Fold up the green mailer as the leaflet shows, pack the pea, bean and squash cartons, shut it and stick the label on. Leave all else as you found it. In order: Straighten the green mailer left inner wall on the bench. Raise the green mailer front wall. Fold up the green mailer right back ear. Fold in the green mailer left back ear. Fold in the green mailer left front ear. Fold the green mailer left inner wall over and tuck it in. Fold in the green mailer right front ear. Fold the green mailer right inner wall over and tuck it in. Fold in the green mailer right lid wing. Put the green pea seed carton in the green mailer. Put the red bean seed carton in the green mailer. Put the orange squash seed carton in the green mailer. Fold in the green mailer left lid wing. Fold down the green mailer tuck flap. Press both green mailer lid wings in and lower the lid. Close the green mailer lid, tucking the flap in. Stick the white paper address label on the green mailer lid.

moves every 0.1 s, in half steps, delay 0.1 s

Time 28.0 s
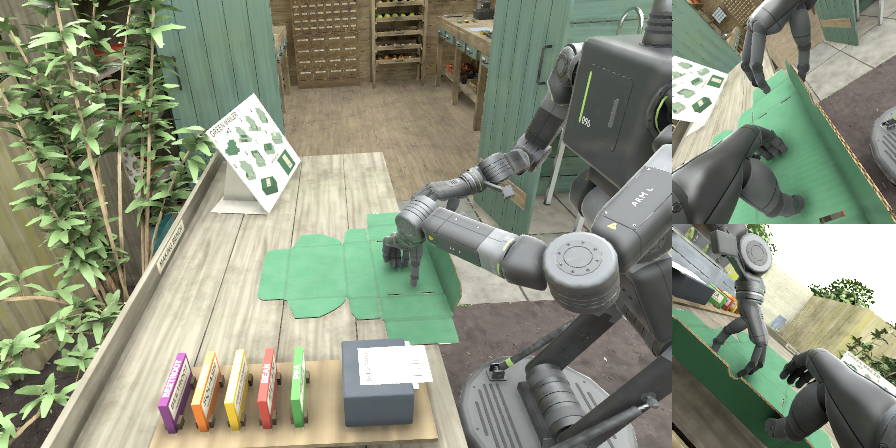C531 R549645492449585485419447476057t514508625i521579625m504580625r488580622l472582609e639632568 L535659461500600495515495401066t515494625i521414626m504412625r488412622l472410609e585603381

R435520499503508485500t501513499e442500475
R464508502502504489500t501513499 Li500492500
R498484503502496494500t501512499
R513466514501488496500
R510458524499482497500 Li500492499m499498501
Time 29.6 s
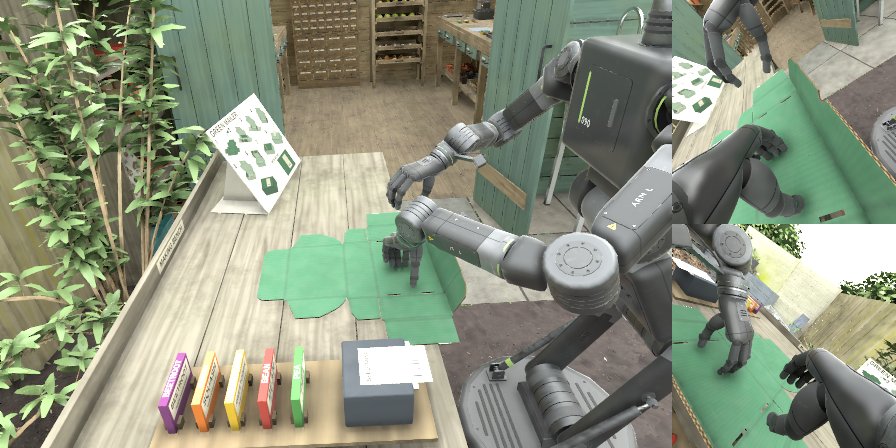C531 R539637501463591481419459459050t515514624i521579625m504580625r488580622l472582609e623617583 L535659461500600495515496401066t515494625i521414626m504412625r488412622l472410609e585603381

Lm499500501
R496500499
hold
Li501497500
R497500501501498498500 Li501498500m499498502
R481506516505492493500 L505510496491498496500i501499500
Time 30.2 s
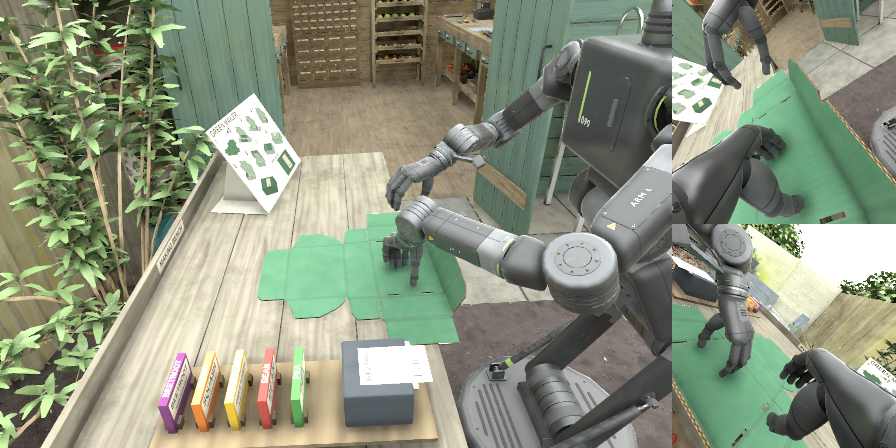C531 R539637501463591481419459459050t515514624i521579625m504580625r488580622l472582609e622618582 L535659462500600495515496401068t515494625i521408625m504413625r488412622l472410609e585603381

R459510538510482485500 L507486497
R443514555514474483500 L512476501489502502500i500502501
R440514563513470485500 L519474504485506511500i499505501m501500501
R442514560512468489500 L531482504485510519500i499505500m501501499
R443514551509466494500 L542488502487512523500
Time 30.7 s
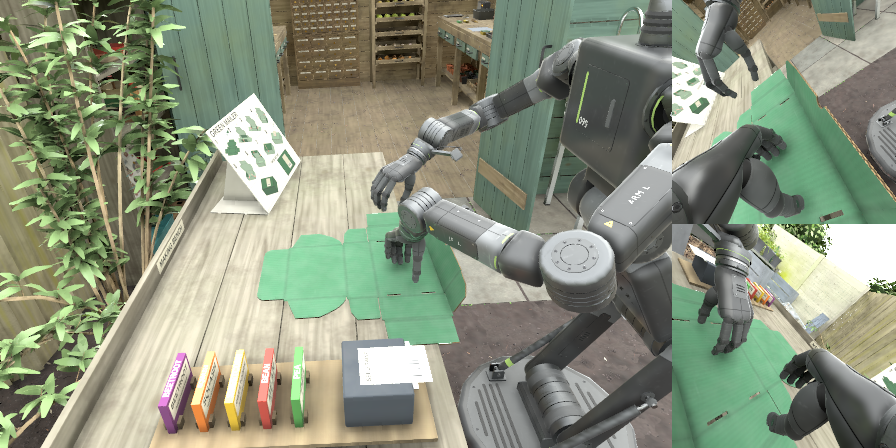C531 R529641511476596485423471443050t515514624i521579625m504580625r488580622l472582609e613605589 L537656462497599489514490402069t515494625i521410626m503411627r488412622l472410609e585601380

R446514536502464501500 L553498500490510525500
R451514522494466508500 L563508500493508524500
R458512515488468514500 L549508500496504519500
R464510514483472517500 L527504499
R469510513478476519500
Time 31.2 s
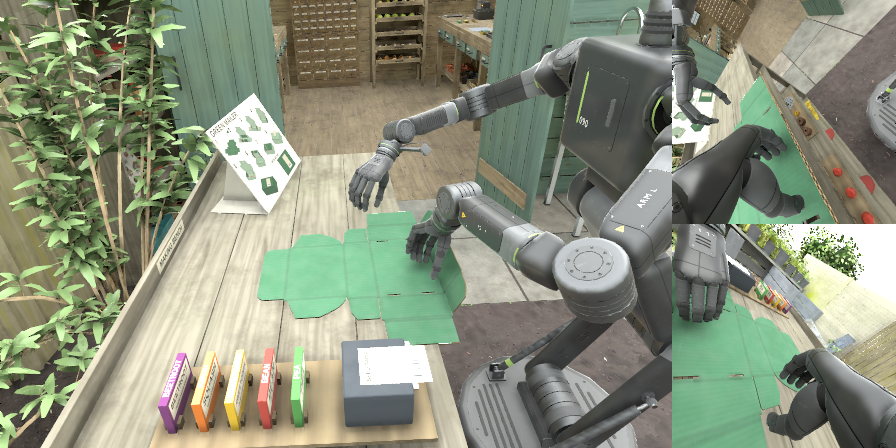C531 R516645520479595479443470424050t515514624i521579625m504580625r488580622l472582609e605598588 L548656462477596482510484402067t515494625i521413625m504412626r488412622l472410609e589602375

R475512512475478519500
R475514512473478518500
R476516510473480518500
R477520506473480515500 L503502499
R477526501474480513500 L501510498
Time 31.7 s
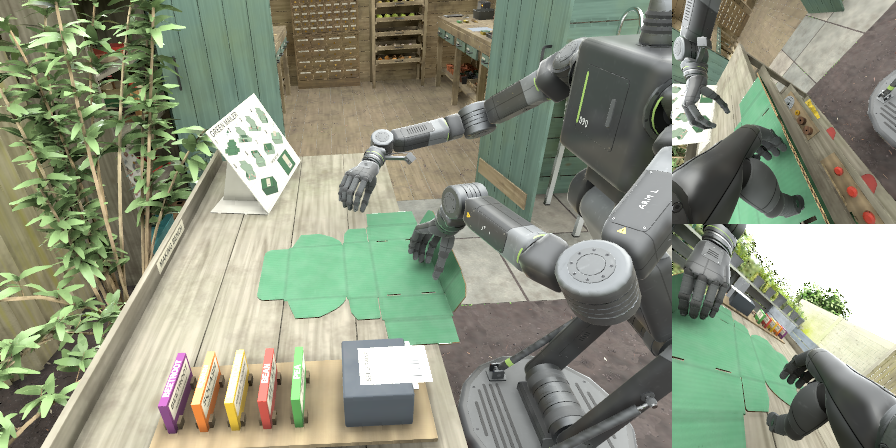C531 R508648522472584454464446424050t515514624i521579625m504580625r488580622l472582609e602609578 L549656462476595482510484402067t515494625i521413625m504412626r488412622l472410609e589602375

R480530491476482510500 L501516498
R483534479480484508500 L501516498
R492524465487490505500 L502514497
R498510457
R502502455
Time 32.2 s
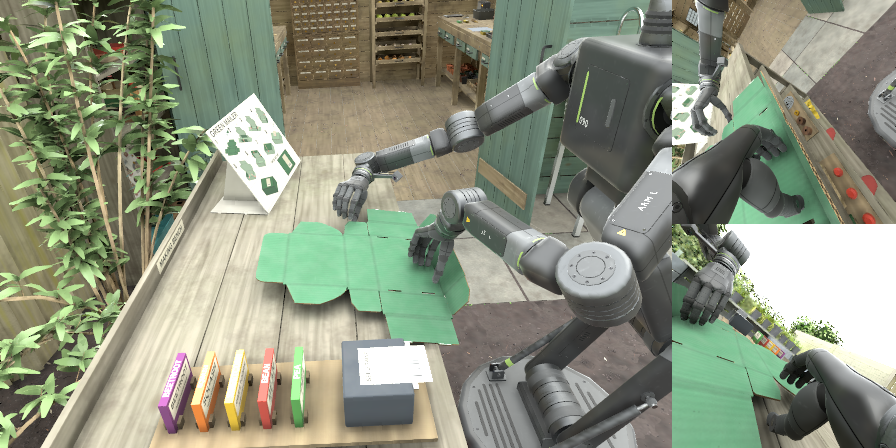C531 R503655518473570434480429432050t515514624i521579625m504580625r488580622l472582609e588610559 L549659462476596483510485402066t515494625i521413625m504412626r488412622l472410609e590604375

R504500452 Lm500501500
R504500466 L501496498
L501490498
R502498497 L501484498i501499501
L501482498
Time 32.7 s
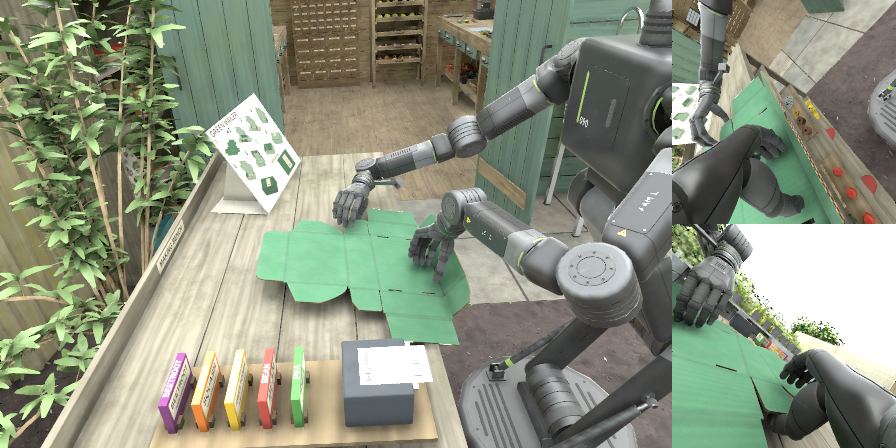C531 R503655509473570434480429432050t515515624i521579625m504580625r488580622l472582609e590613557 L549659462476595482510484402066t515494625i521413625m504413625r488412622l472410609e590604375

L487484498503496492500
L466486496506492480500
Rt500499500 L450490495511490474500
L445494496514488473500i500501499
L452504496518490478500
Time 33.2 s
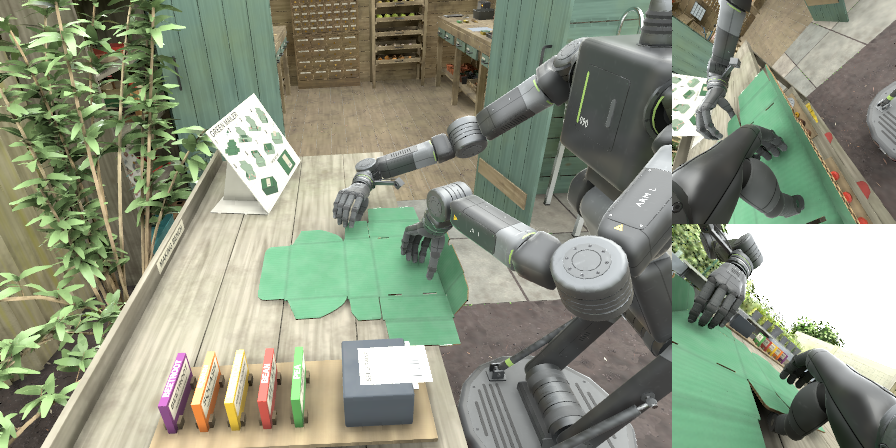C531 R504655509473570434480429432050t515515624i521579625m504580625r488580622l472582609e590613557 L543656462487598485512487402067t515494625i521412626m504413625r488412622l472410609e587601377

L465514495519492484500
L480522494516496491500
Rt500498501 L495524497
R501494496508496496500 L500524500
R500492493518488491500 L503526499m500499500
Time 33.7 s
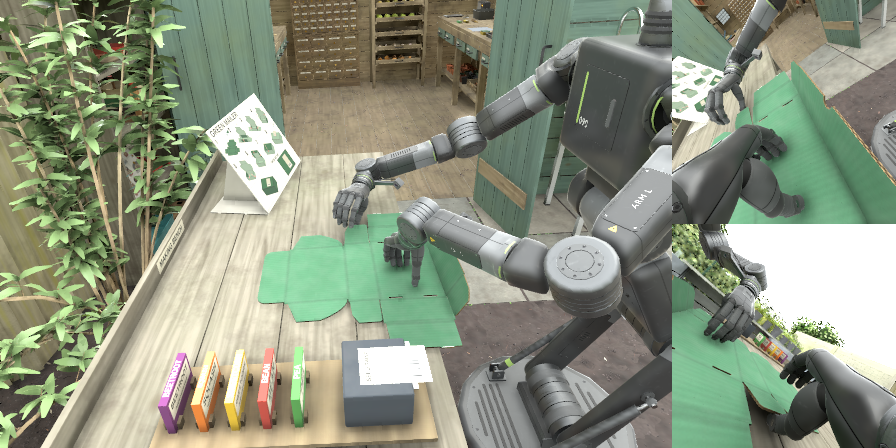C531 R504655509473570434480429432050t515515624i521579625m504580625r488580622l472582609e590613557 L536659461501600498517498401066t515494625i521413625m504413625r488412622l472410609e587603380

R497488491526484487500 L502528497
R495488489529484486500 Li499497501m500496501
R496490488529484486500t501501499
R496492488531484487500 Li499496501m500495502
R496492485531484487500t500502499 Lm500495501
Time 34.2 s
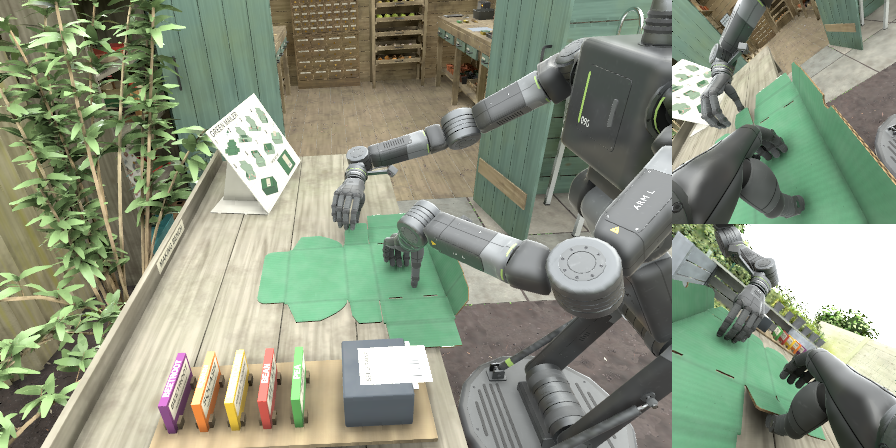C531 R504654508488585448483447417052t515512625i521579625m504580625r488580622l472582609e583606556 L535660462500600500516500401065t515495625i522416625m504415625r488412622l472410609e587604380

R497492483531486487500 Lt499499499i498495500
R497492483531486487500t500502500 Li498494500m499494501
R499494484531486487500t500502500 Lt499498500i498494500
R499494484532486488500t500503500 Li498494500
R500494483532486488500 Li498493500m500494501
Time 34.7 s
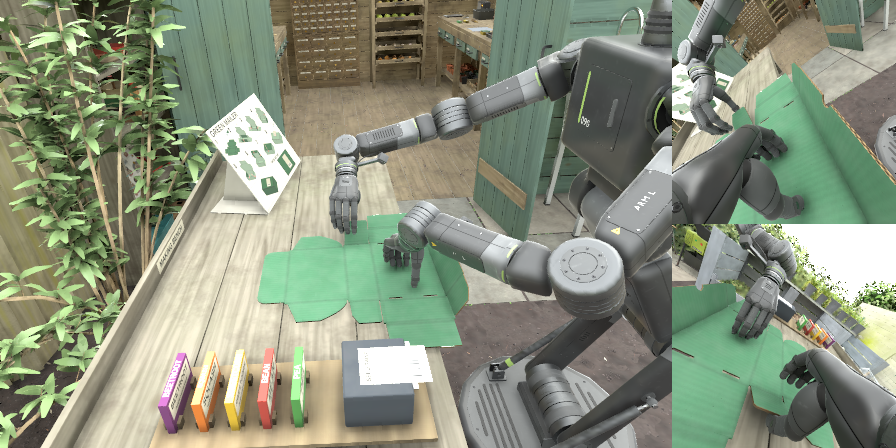C531 R504653505503596472490472404052t516513624i521579625m504580625r488580622l472582609e575596549 L536660462500600501516501401065t515494624i521415625m504414625r488412622l472410609e587604380

R502494482532486488500t499503500
R505496482531488490500 Li498493500
R505496486523492494500 Li498493500m500494501
Li498493500
Lt499500500i498493500m500494502
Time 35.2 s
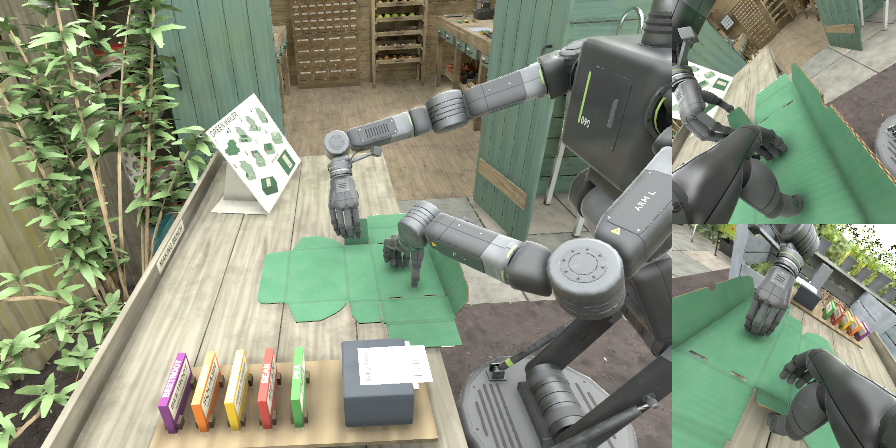C531 R506651501513599498499499400050t514514624i521579625m504580625r488580622l472582609e569588537 L536660462500600500516500401065t515493624i521414626m504413625r488412622l472410609e587604380

Li498493500
hold
L504528498i498493499
Rt501501500 Lt499500500
R501500503
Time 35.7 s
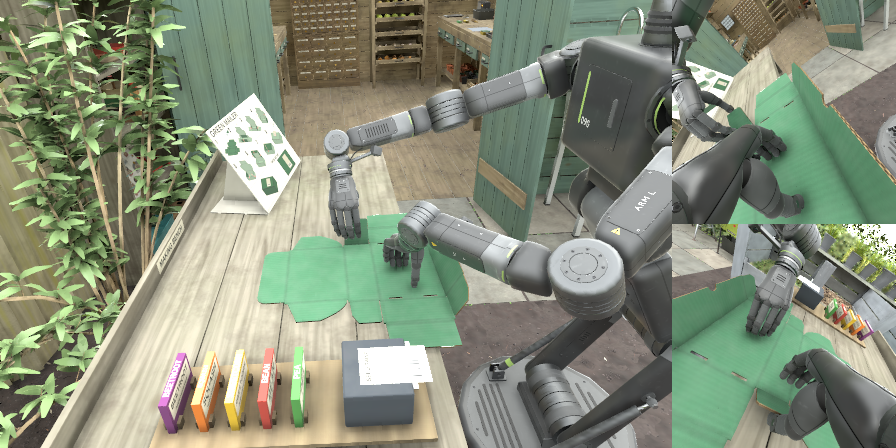C531 R506651501514599500499500400050t514515624i521579625m504580625r488580622l472582609e569588537 L535660462499600501516501401067t516494624i520410626m504413625r488412622l472410609e587604380

Li501504500m499492502
Rt501501501 Lt498499500i502506500
Rt501500501 Lm499491502
Li501505500
Lt498498501i501504501m499490503
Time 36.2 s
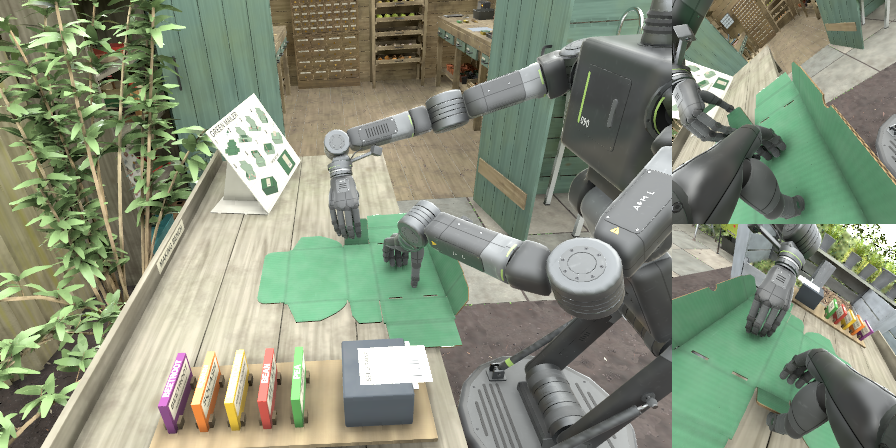C531 R506651502514599499499500400050t515514625i521579625m504580625r488580622l472582609e569588538 L535660462499600500517500401068t515495624i521410625m505414624r488412622l472410609e587604380

Rt501503499i500490500m500511500r500511500l503499501 Li501504501m498490503
Ri502493501m500515501r500515500l502501500 Li501504501m498489503
Ri502485497m500515500r500515499l502502500 Lt498500500m498490502
Rt502513500i501485496m500515499r500515498l500504500 Lt499497500i500503500m499497501
Rt502516500i499486496m500516498r500513498 Lt500491500i500506500m499500500
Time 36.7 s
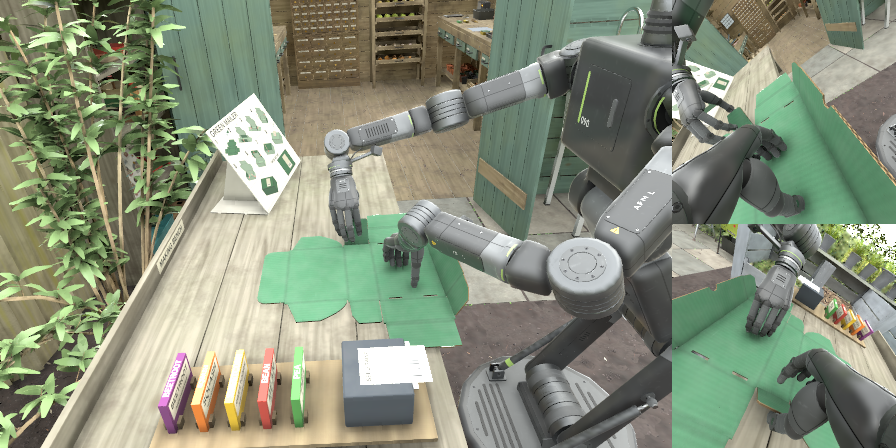C531 R506651502514599499499500400049t515516624i523566624m504596626r488596621l475584609e569588538 L535660462499600500517500401067t515495625i521412626m504415625r488412622l472410609e587604380

Ri499486494m500516497r500510499l499504500 Lt500484499i500509500m500502500
Ri499487494m500513498r499507499l499505499 Lt500485499i500508500
Ri499487493m500509498r499506499l499506498 Lt500487499
Ri498488492m500507499r499506499l499506498 Lt500492499i500506500m499500500
Rt500502500i498489492m500506499r500505499l499505498 Lt500497500i500504500m499499500
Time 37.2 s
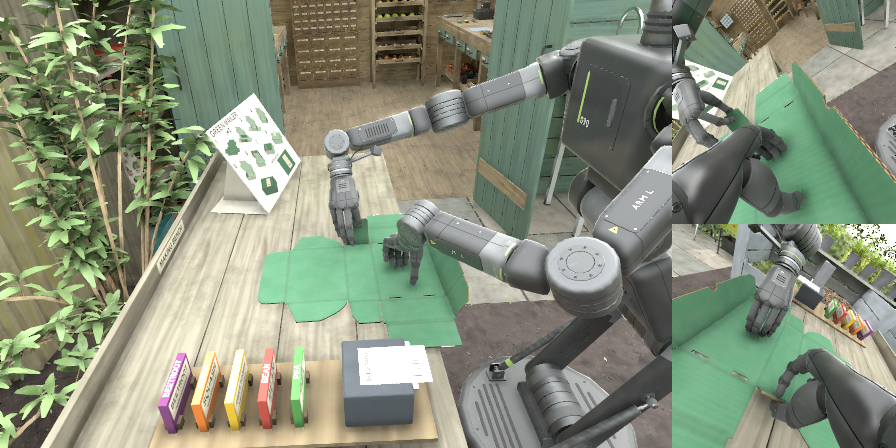C531 R506651502514599499499499400035t517530625i521544615m504617622r487611619l473590609e569588538 L535660462500600500517500401059t515489624i521413625m505416625r488412622l472410609e587604380

Ri499489491m500505500 Lt500500501i500503500m499498500
Ri499489491 Lt500502501i500502501m500498501
Ri500490491
Ri501490490 Lt500504500m500498501
Li499501500
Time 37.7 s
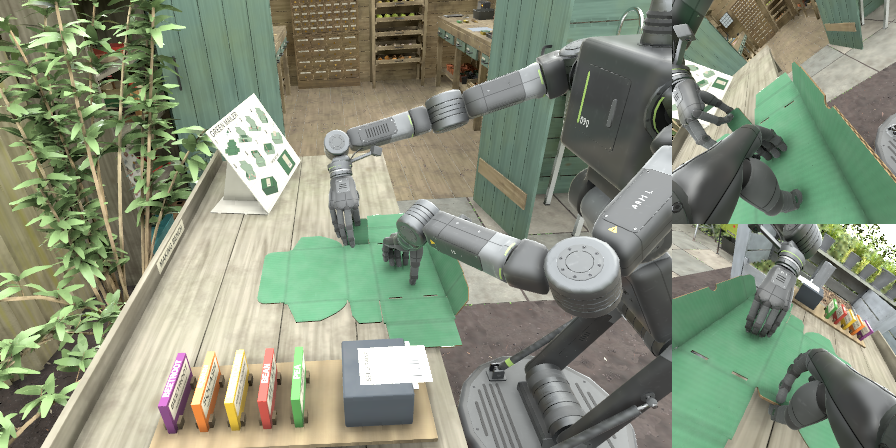C531 R506652502514599499499499400039t517526626i520536609m504623622r487615619l472595607e569588538 L535660462500600499517500401058t515487625i522413625m504416625r488412622l472410609e587604380

R500498500t501507499i500492493
Rt501508499i500494495 Lt500505500
R502496501
hold
R500498500
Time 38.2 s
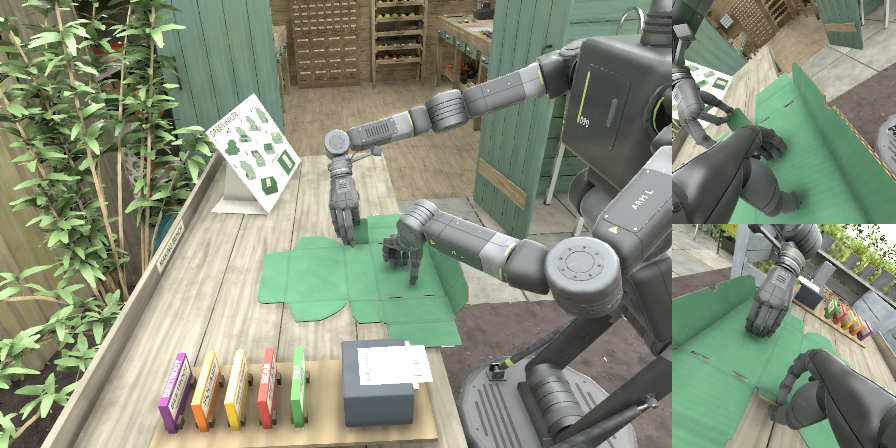C531 R506651501514599499499499400039t517525626i520535607m504623622r487615619l472595607e569588538 L535660462500600500516500401059t515488624i521413625m504416625r488412622l472410609e587604380

R500498500
hold
Rt499492499i499498495
Rt499496499
Ri499499498
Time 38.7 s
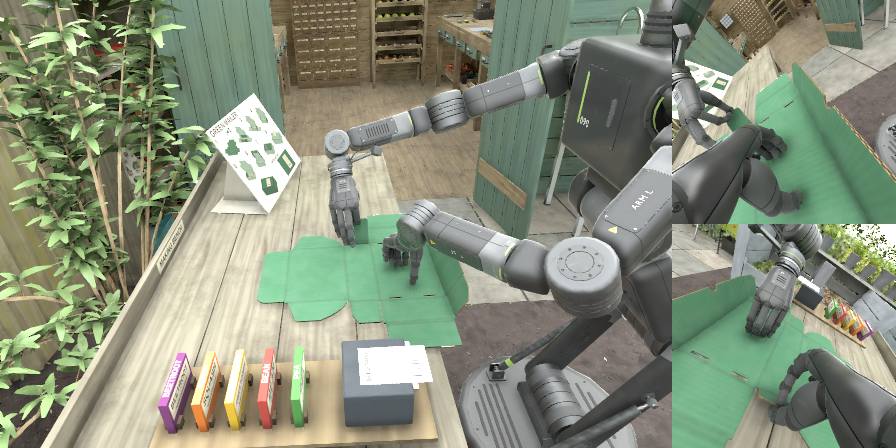C531 R506651502514599499499499400041t517522625i520533604m504623622r487615619l472595607e569588538 L535660463500600500516500401059t515488624i521413625m504416625r488412622l472410609e587604380

Rt500499499i499500499l500499500
Rt500498499
Rt500497499i500500499l500499501
Rl501498501
Rt500498499l500499501
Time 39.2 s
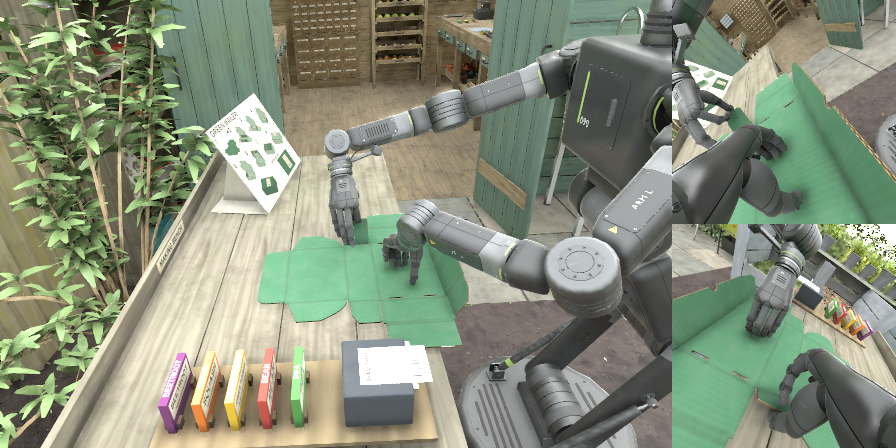C531 R506651502514599499499499400045t516518624i519533602m504623622r487615619l472594607e569588538 L535660463500600500516500401059t515488624i521413625m504416625r488412622l472410609e587604380

Rt500498499l500502500
Rt500497499
hold
Rt500500499
Rt500502499
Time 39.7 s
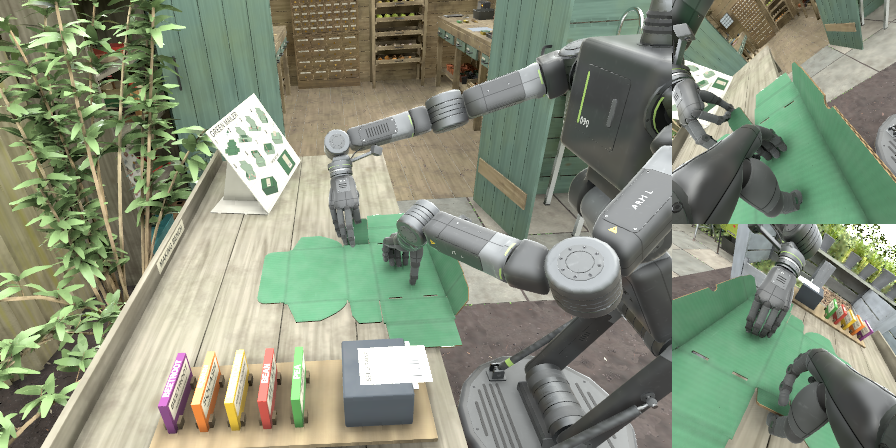C531 R506651502514599499499499400049t516514623i519533602m504623622r487615619l473594608e569588538 L535660463500600500516500401059t515488624i521413625m504416625r488412622l472410609e587604380

hold
Rt501509502i500499495
Rt501515503
Rt501513502i500499496
Ri501499497
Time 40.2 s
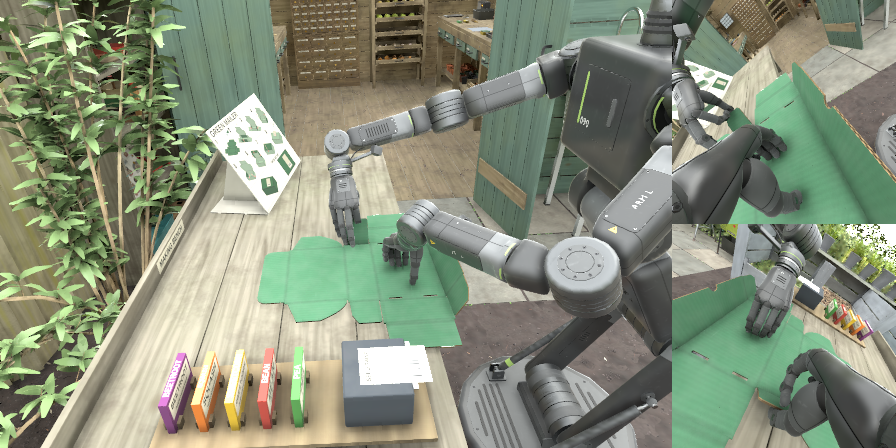C531 R506651502514599499499499400038t517524625i519532597m504623622r487615619l473594608e569588538 L535660463500600500516500401059t515488624i521413625m504416625r488412622l472410609e587604380

hold
Ri500499499
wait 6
R499500497
hold
hold
R501498498
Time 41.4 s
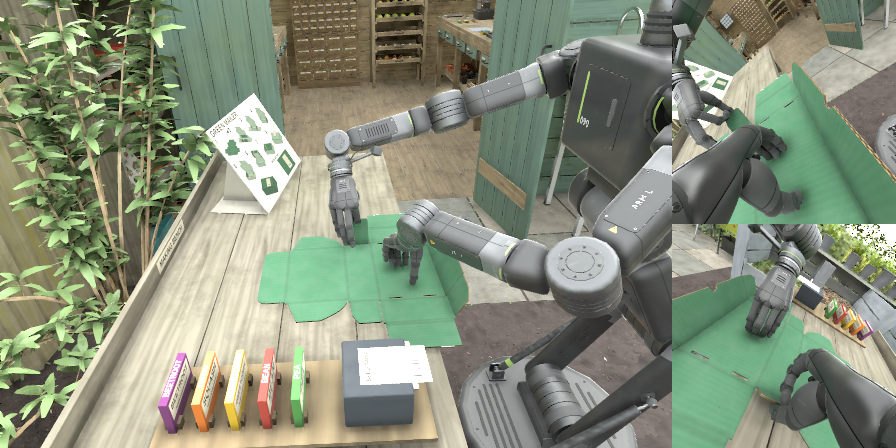C531 R506651501514599499499499400036t517527625i519532596m504623622r487615619l473594608e569588538 L535660463500600500516500401059t515488624i521413625m504416625r488412622l472410609e587604380

hold
hold
Ri500500502
Ri501502506
Ri501505507
Ri501505507
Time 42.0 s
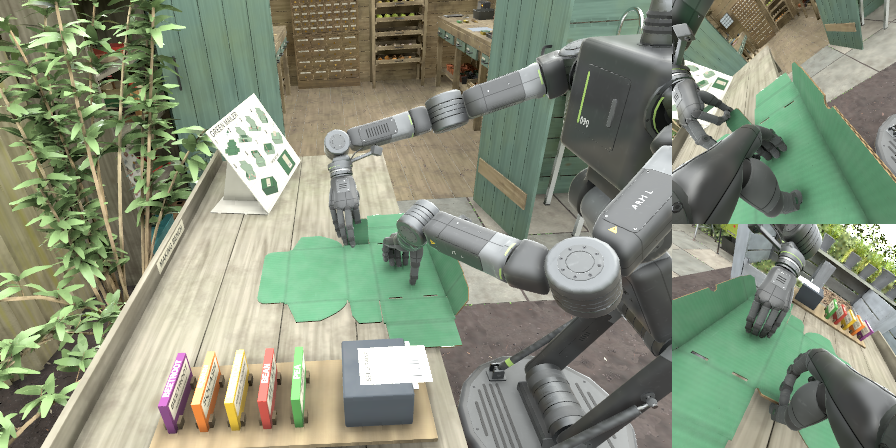C531 R506651501514599499499499400036t517527625i520532599m504623622r487615619l473594608e569588538 L535660463500600500516500401059t515488624i521413625m504416625r488412622l472410609e587604380

Ri500508508
Ri500510509
Ri501510509
Ri501505506
Ri500499502
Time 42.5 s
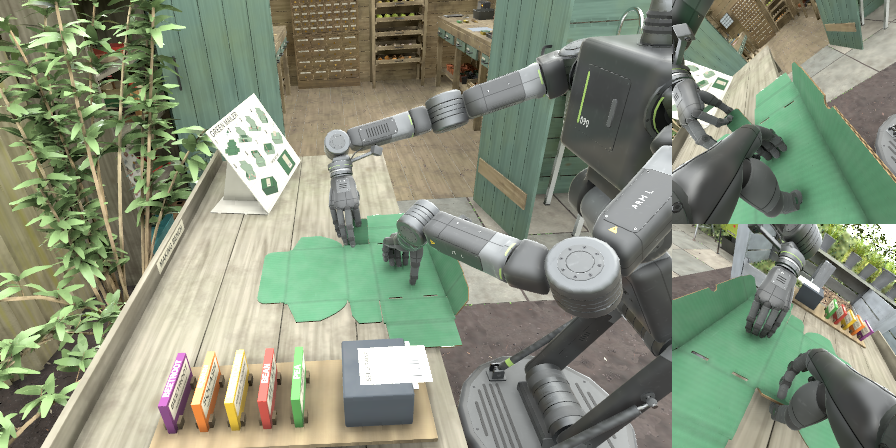C531 R506651501514599499499500400040t517528625i521543610m504623622r487615619l473594608e569588538 L535660463500600500516500401059t515488624i521413625m504416625r488412622l472410609e587604380

Ri499497501
Ri499498502
hold
Ri500502503
Ri500503504
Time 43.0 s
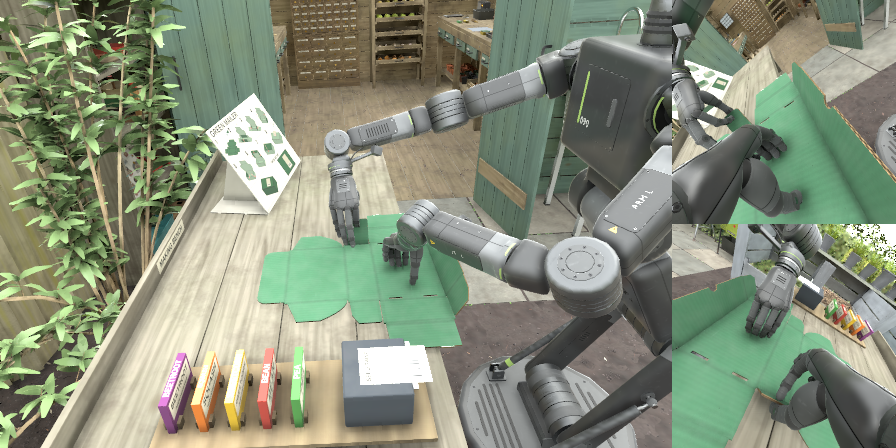C531 R506651501514599499499499400039t517528625i520542614m504623622r487615619l473594608e569588538 L535660463500600500516500401059t515488624i521413625m504416625r488412622l472410609e587604380

R500500493
R500500483501498498500i501503503
R500498478i501503503
Ri501503503
Ri500503503
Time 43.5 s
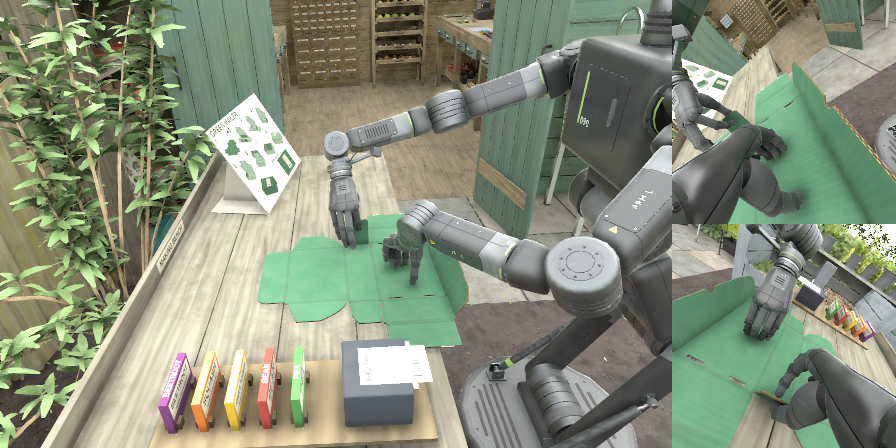C531 R506651499514599500500500400042t517528625i521547619m504623622r487615619l473594608e569587535 L535660463500600500517500401059t515488624i521413625m504416625r488412622l472410609e587604380

R500500500i500504503
Ri500504503
Ri500504503
Rt499489500i500504503
Rt500498500
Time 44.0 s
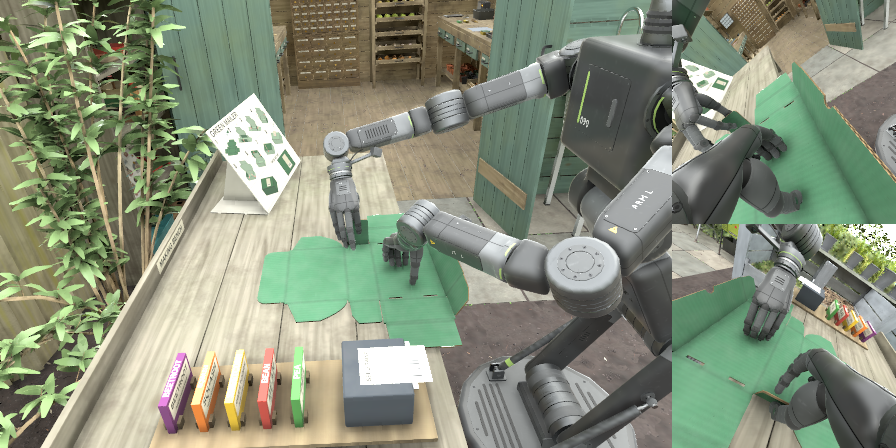C531 R506651499514599500500500400046t517528625i521553625m504623622r487615619l473594608e569587535 L535660463500600500516500401059t515488624i521413625m504416625r488412622l472410609e587604380

hold
Rt500502500
hold
Rt500499500
hold
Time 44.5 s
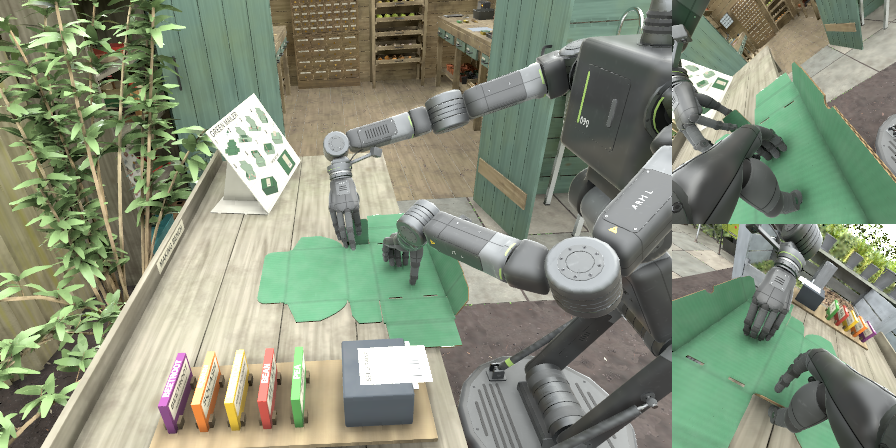C531 R506651499514599500500500400051t516523625i521555626m504623622r487615619l473594608e569587535 L535660463500600500516500401059t515488624i521413625m504416625r488412622l472410609e587604380

Rt500499500
Rt500499500
Rt500499500
Rt500498500
hold
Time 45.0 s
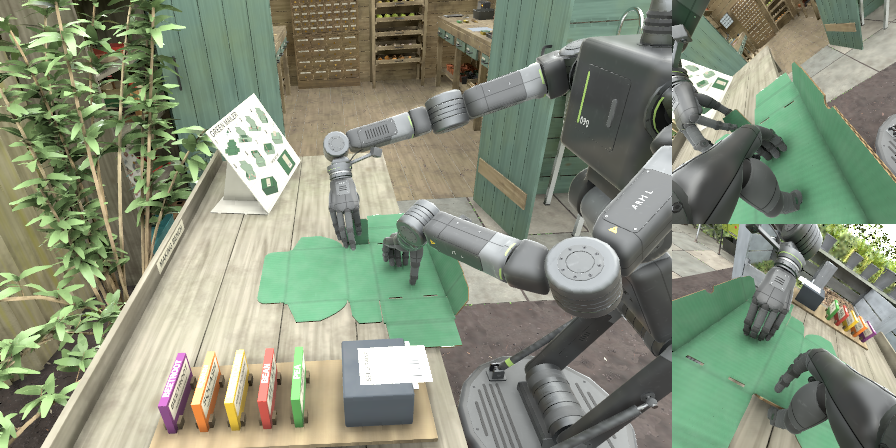C531 R506651499514599500500500400053t516521625i521555626m504623622r487615619l473594608e569587535 L535660463500600500516500401059t515488624i521413625m504416625r488412622l472410609e587604380

hold
Rt500499500
Rt499491499
Rt501507499
Rt502521499
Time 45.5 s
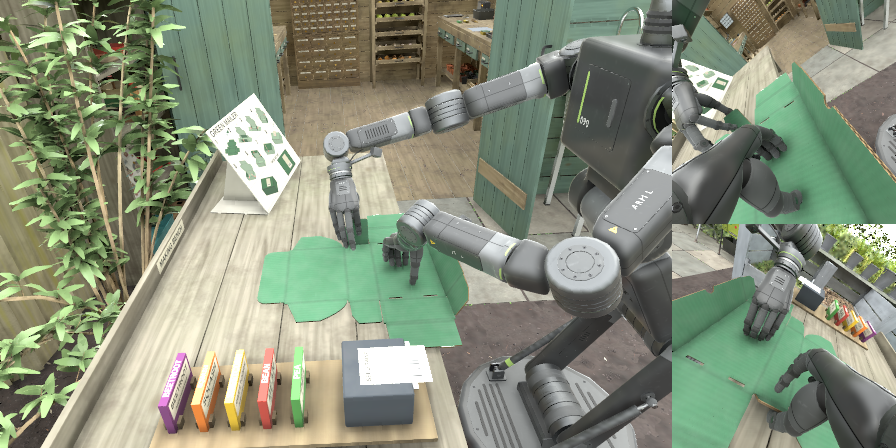C531 R506651499514599500500500400059t516515625i521555626m504623622r487615619l473594608e569587535 L535660463500600500516500401059t515488624i521413625m504416625r488412622l472410609e587604380

Rt504531494
Rt504532489
Rt504531485
Rt504529483i500500499
Rt504527482i501498499
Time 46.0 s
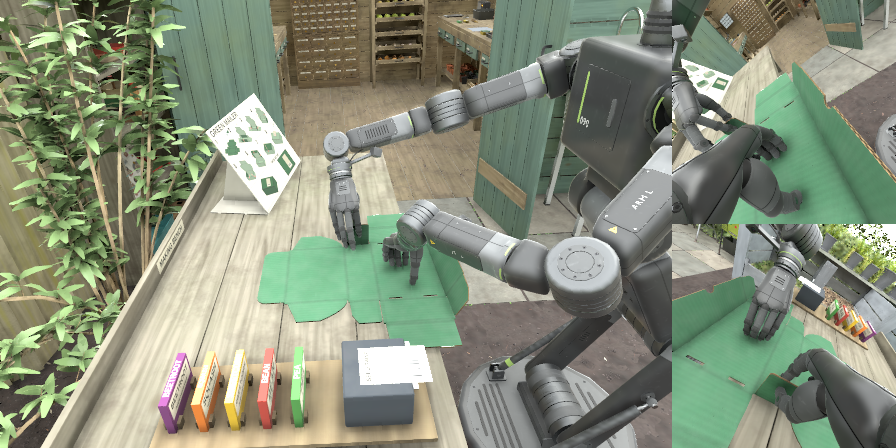C531 R506651499514599500500500400027t520551617i521562628m504623622r487615619l473594608e569587535 L535660463500600500516500401059t515488624i521413625m504416625r488412622l472410609e587604380

Rt504526480
Rt504525478
Rt504525477
Rt504525475
hold
hold
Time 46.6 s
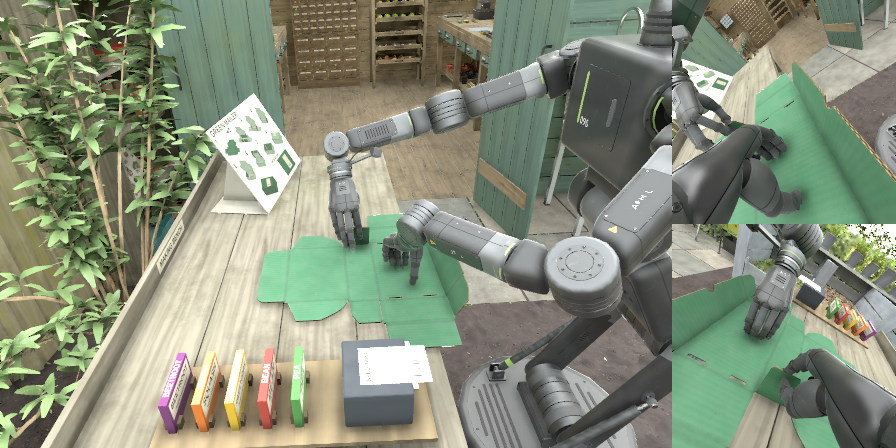C531 R506652499514599501500501400021t521560612i523570628m504623622r487615619l473594608e569588535 L535660463500600500516500401059t515488624i521413625m504417625r488412622l472410609e587604380

Rt498492506i498496499
Rt498486508i498486497
Rt499481510l499501500
Rt496488503i499491498
Rt493489502i499495498
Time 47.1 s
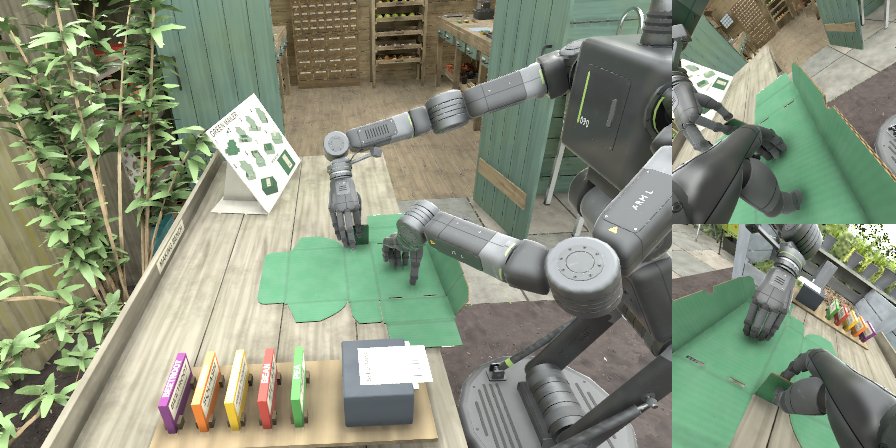C531 R506651498514599500500500400032t520545621i521560626m504623622r487615619l472595607e569587535 L535660462500600500517500401059t515488624i521413625m504416625r488412622l472410609e587604380

Rt497489501i499496498
Rt506499499i500497499
Rt513513495
Rt514525490
Rt509525489
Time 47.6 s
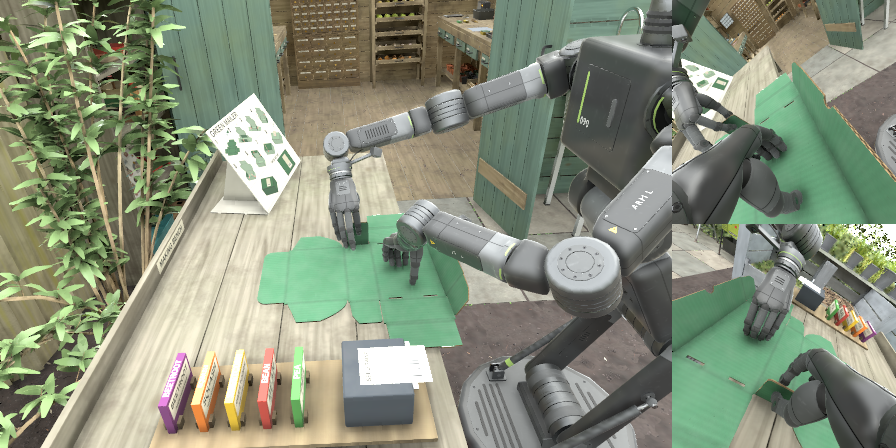C531 R506651499514599500500500400033t524542620i521556625m504623622r487615619l472595607e569587535 L535660463500600500517500401059t515488624i521413625m504416625r488412622l472410609e587604380

Rt504525487i499495498
Rt500525486i499491497
Rt497522486
Rt494517489
Rt491511492i500487496
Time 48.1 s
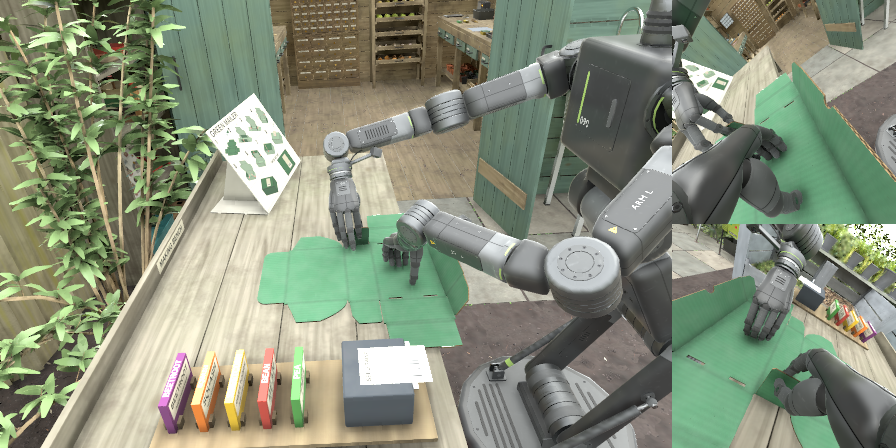C531 R506652499514599500500500400023t527557616i520567627m504623622r487615619l472595607e569588535 L535660463500600500517500401059t515488624i521413625m504416625r488412622l472410609e587604380

Rt489506495i501490499
Rt489500497
Rt490497498
Rt493496498
Rt497501497
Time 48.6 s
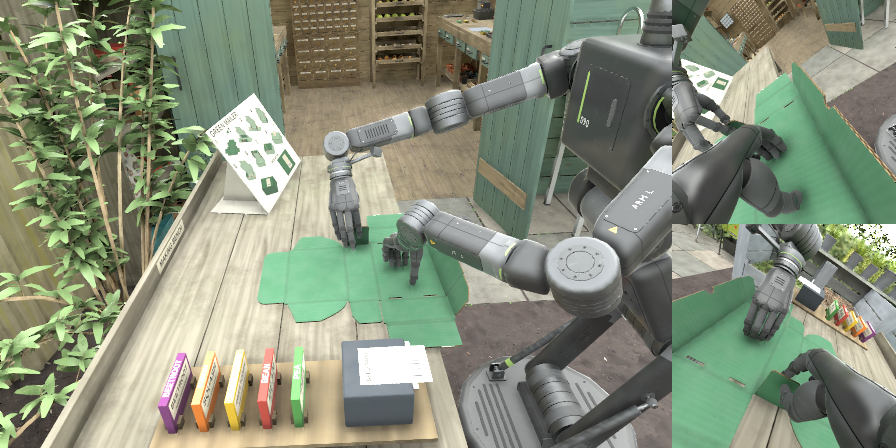C531 R506651498514599500500500400026t514553615i521564627m504623622r487615619l472595607e569587535 L535660463500600500517500401059t515488624i521413625m504416625r488412622l472410609e587604380

Rt502508495i500494499
Rt505515491i501494499
hold
hold
Rt503503503
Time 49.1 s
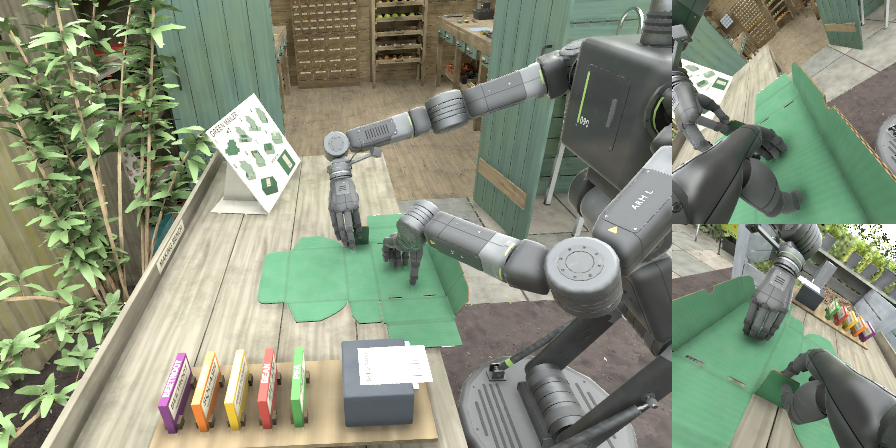C531 R506651499514599500500500400024t514555613i523565628m504623622r487615619l472595607e569587535 L535660463500600500517500401059t515488624i521413625m504416625r488412622l472410609e587604380

Rt505505503
Rt507508502i500492499
Rt508510498
Rt508512493 Lm500497500
R511498502504498505500t505502498e509510547 Lt500505500i500500501m500496500
